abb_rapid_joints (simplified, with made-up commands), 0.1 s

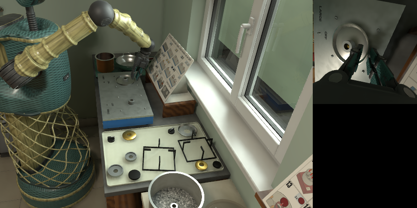R joints 130 -15 51 91 -22 -64 127, 530 284 122, -32 -11 -94, 84 42 -34, 22. Torso joints 552. Base. Camera 982 -1243 1006, -16 81 -57, 97 23 5
MoveAbsJ [129.6,-14.9,51.1,91.3,-21.8,-64.2,127.2], v10, fine, tool0;
g_MoveTo 21.6;
Set_torso [552.2];
Set_base [0.0,0.0,0.0];

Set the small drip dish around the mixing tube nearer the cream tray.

MoveAbsJ [131.5,-12.1,51.8,92.2,-22.5,-65.8,125.2], v300, fine, tool0;
g_MoveTo 47.6;
Set_torso [553.8];
